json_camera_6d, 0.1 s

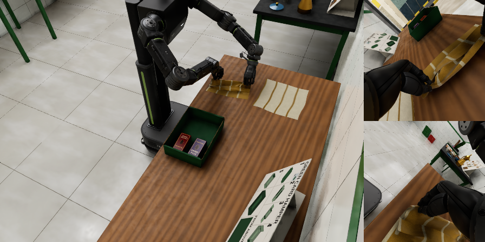R 207 -271 1854, 7 66 75, 46 -69 56, 0, tips 11 31 105, 18 41 105, 4 42 106, -11 38 102, -23 40 91. L 388 -227 1797, 7 66 75, 36 -72 59, 0, tips 13 -30 105, 20 -42 105, 3 -42 105, -11 -38 102, -23 -40 92. Base. Camera 2075, -7 -66 -75
{"right": {"position": [0.207, -0.271, 1.854], "rotation": [-0.887, -0.303, 0.348, 0.456, -0.688, 0.565], "gripper": 0.000, "thumb": [0.011, 0.031, 0.105], "index": [0.018, 0.041, 0.105], "middle": [0.004, 0.042, 0.106], "ring": [-0.011, 0.038, 0.102], "little": [-0.023, 0.040, 0.091]}, "left": {"position": [0.388, -0.227, 1.797], "rotation": [-0.929, -0.234, 0.288, 0.365, -0.717, 0.593], "gripper": 0.000, "thumb": [0.013, -0.030, 0.105], "index": [0.020, -0.042, 0.105], "middle": [0.003, -0.042, 0.105], "ring": [-0.011, -0.038, 0.102], "little": [-0.023, -0.040, 0.092]}, "base": [0.000, 0.000, 0.000]}

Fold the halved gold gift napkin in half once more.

{"right": {"position": [0.202, -0.287, 1.828], "rotation": [-0.880, -0.314, 0.355, 0.469, -0.684, 0.559], "gripper": 0.000, "thumb": [0.014, 0.046, 0.100], "index": [0.017, 0.033, 0.102], "middle": [0.004, 0.037, 0.104], "ring": [-0.011, 0.038, 0.102], "little": [-0.023, 0.040, 0.092]}, "left": {"position": [0.382, -0.239, 1.767], "rotation": [-0.922, -0.247, 0.298, 0.381, -0.713, 0.588], "gripper": 0.000, "thumb": [0.014, -0.045, 0.100], "index": [0.017, -0.033, 0.102], "middle": [0.004, -0.038, 0.103], "ring": [-0.011, -0.038, 0.102], "little": [-0.023, -0.041, 0.092]}, "base": [0.000, 0.000, 0.000]}
